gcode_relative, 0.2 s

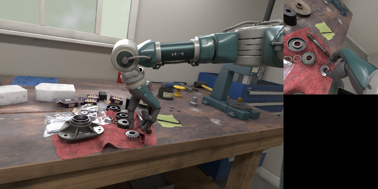R 550 -80 904, 0 15 -99, 0 -99 -15, 21, tips 15 28 124, 23 64 125, 6 64 126, -10 40 66, -21 40 59. Camera 88 181 1147, 84 -47 -26, -45 -88 15

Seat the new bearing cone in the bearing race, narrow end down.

G91 G1 X0.0 Y-1.6 Z-4.2 A0.0 B0.0 C0.0 S8.3
M100 (thumb) 1.1 11.2 -3.0
M100 (index) -1.0 -5.7 -2.0
M100 (middle) 0.0 -5.0 -3.0
M100 (ring) 0.1 -0.2 -1.9
M100 (little) 0.1 0.0 -1.6
